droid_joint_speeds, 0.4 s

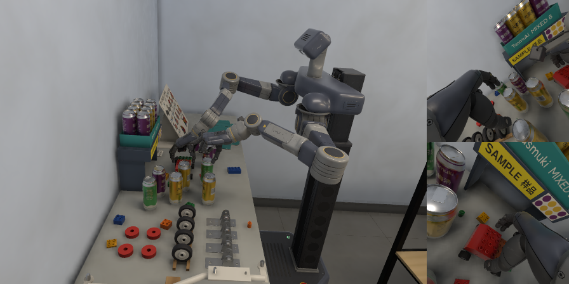R joints -2 96 -112 69 65 -63 84, 584 61 902, -1 -2 -100, 100 -2 -1, 75, tips 15 1 124, 24 91 125, 7 91 125, -10 41 62, -21 39 57. L joints 81 87 -85 125 45 -57 57, 492 271 1035, 37 0 -93, -93 0 -37, 73, tips 15 -3 125, 24 -91 125, 6 -91 125, -10 -40 66, -21 -39 60. Torso joints 553. Base. Camera 485 1296 1568, -3 -91 -42, -100 0 6

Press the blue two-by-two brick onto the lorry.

[0.01, 0.07, 0.03, 0.02, 0.07, -0.04, -0.04, 0.23, 0.000, 0.003, 0.000, 0.000, 0.000, 0.000, 0.000, 0.000, 0.000, 0.000, 0.001, 0.006, -0.001, 0.000, 0.003, 0.00, 0.00, 0.00, 0.00, -0.01, 0.00, 0.00, 0.24, 0.000, 0.000, 0.000, 0.000, 0.000, 0.000, 0.000, 0.000, 0.000, 0.000, 0.000, 0.000, 0.000, 0.000, 0.000, 0.001, 0.000, 0.000, 0.000]
